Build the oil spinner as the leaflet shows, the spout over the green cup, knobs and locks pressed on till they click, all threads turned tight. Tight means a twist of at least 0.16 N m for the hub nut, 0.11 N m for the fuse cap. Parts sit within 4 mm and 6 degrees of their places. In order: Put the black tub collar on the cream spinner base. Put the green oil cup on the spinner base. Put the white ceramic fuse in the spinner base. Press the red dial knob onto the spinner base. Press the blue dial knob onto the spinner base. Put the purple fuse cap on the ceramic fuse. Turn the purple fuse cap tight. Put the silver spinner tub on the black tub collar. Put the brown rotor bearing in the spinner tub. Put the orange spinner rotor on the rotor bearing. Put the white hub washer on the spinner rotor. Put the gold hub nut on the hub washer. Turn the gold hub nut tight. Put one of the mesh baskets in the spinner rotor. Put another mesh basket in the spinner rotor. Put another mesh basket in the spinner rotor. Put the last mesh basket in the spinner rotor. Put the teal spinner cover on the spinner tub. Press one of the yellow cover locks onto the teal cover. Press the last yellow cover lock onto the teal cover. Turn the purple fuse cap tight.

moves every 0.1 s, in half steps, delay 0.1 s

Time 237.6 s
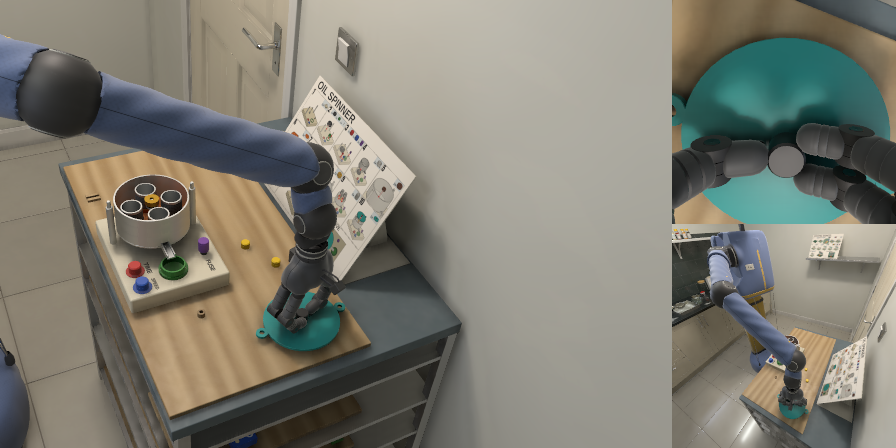C542 R513783490500600500429500430017t500478659i515517661m485518661e416647464

Rt500505498
R495490503t500504498
R495478503t500504498i500496499m500496499
R492454504t500504498
R485430508i500496498
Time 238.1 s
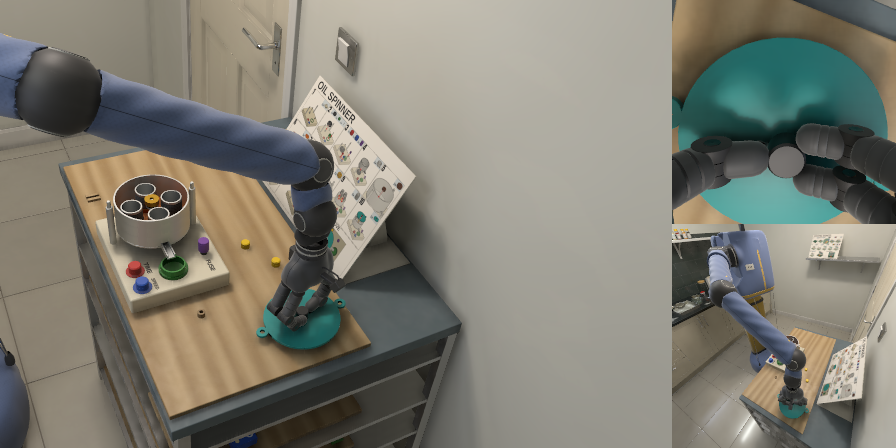C542 R513781490500600500429500430016t500479658i515517660m485517660e416646463

R470414515t500505498m500496498
R450412530i500495497m500495498
R431418542t500506498
R411434552
R397446562
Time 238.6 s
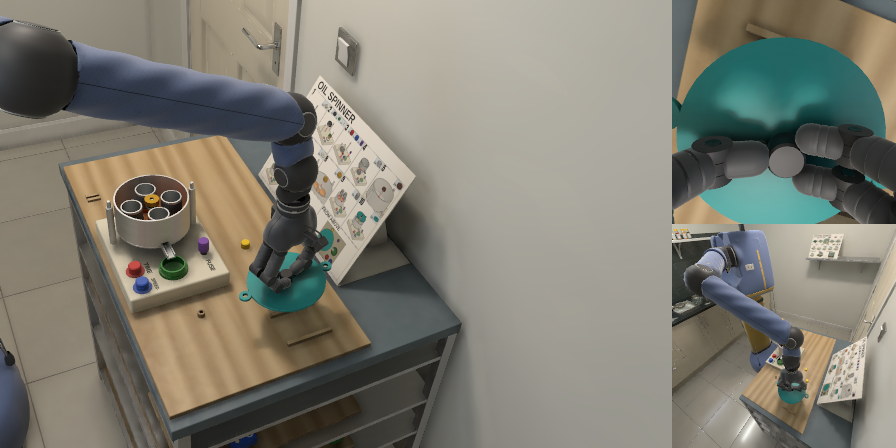C542 R501760497501600500429501430015t500479658i515517660m485517660e413629449

R391456567
R390464569e489478475
R389468568e492478485
R388466570
R388466570
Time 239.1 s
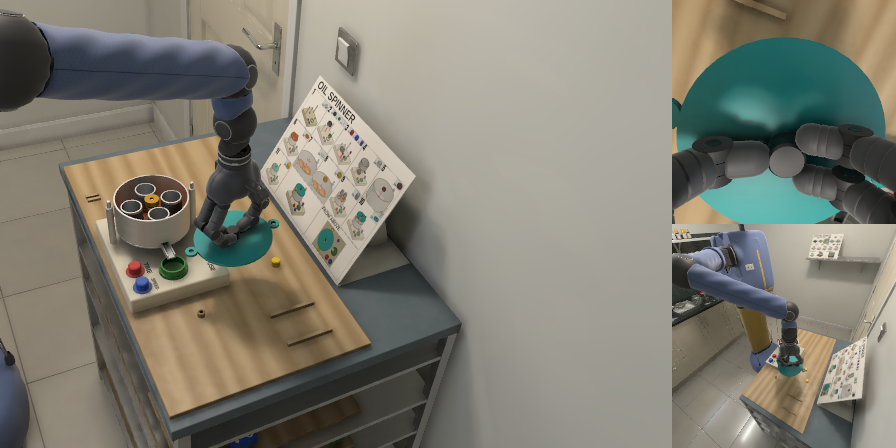C542 R472750514501600500429501430015t500480658i515517660m485517660e409620438

R386468569
R386468569
R393472567
R401478564e507494517
R413488553e509494524
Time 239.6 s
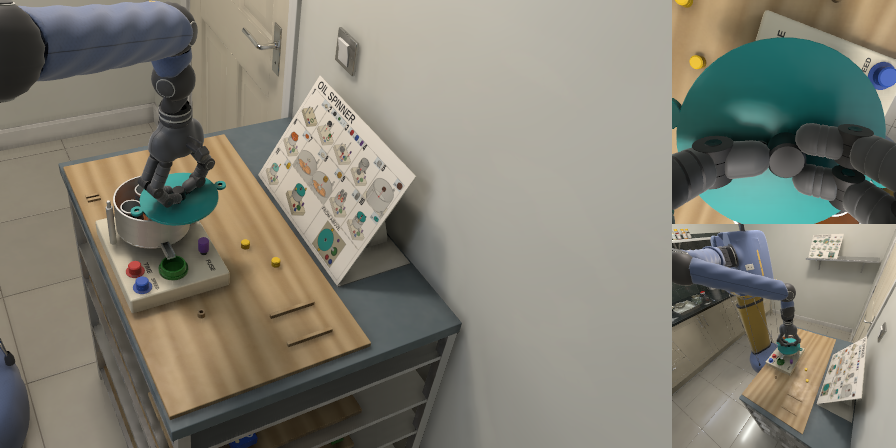C542 R444742531501600500429501430015t500480658i515517660m485517660e408616437

R431498542e508502520
R452508530e508514515
R471514518
R487510508
hold
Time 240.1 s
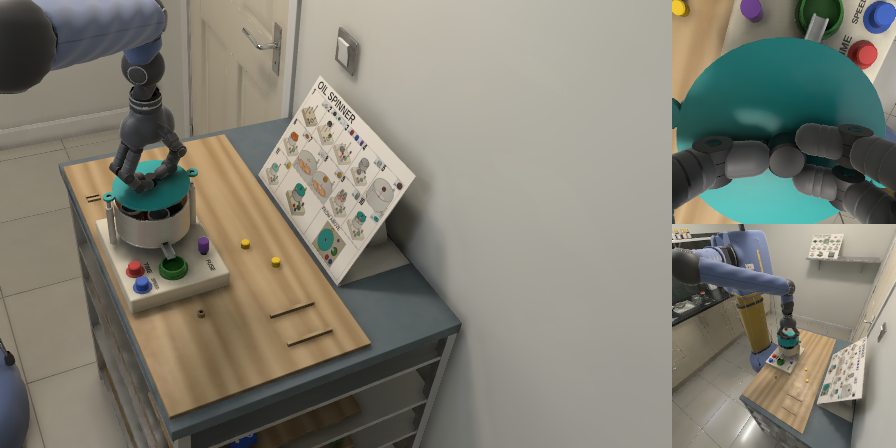C542 R430744539501600500429500430015t500480658i515517660m485517660e410617442

R497498501
hold
hold
R497498501499502504500
R499500502497502508500
R499500502499502510500
